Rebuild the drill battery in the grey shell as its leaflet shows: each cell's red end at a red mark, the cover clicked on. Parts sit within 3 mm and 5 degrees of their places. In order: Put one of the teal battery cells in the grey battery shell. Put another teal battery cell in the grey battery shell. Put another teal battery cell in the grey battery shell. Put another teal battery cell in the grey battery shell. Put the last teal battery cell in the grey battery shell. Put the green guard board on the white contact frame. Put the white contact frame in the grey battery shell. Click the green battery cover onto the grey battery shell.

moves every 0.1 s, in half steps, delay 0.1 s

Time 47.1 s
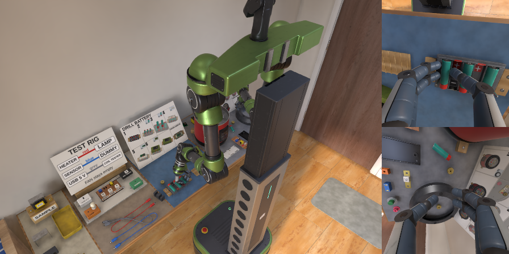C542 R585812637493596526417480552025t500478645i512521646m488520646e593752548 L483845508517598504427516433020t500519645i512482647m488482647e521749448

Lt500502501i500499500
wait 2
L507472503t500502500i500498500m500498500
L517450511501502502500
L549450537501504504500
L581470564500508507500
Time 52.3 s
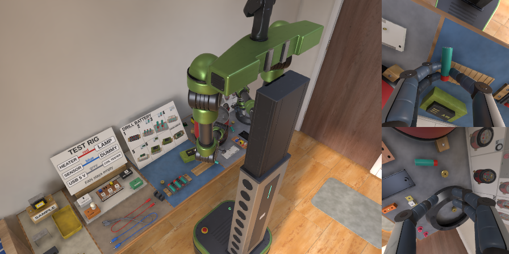C542 R580820635497595532472468591025t500478645i512521646m488520646e593752549 L523839541498600508465507406012t500515645i512485647m488486646e512752474

R477538491473612525500 L413492423506370501500
R476538492461606521500 L414492425497370502500
R477540494453604519500 L413492426492370503500
R476540492456604520500 L411492424487370502500
R476540489464608519500 L409492424484370501500
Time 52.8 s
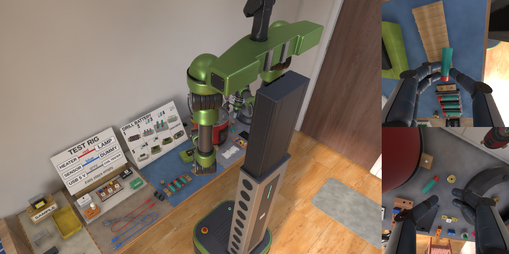C542 R574829634499600506553495585025t500478645i512521646m488520646e592750562 L503838525491600501560506420012t500515645i512485647m488486646e513752459

R477538487477606515500 L410492423487370502500
R478536486483598514500 L409492421489370502500
R485538488491574511500 L409492421492370506500
R490538492494548506500 L409492424492370506500
R496526498498522504500 L411492427492374506500
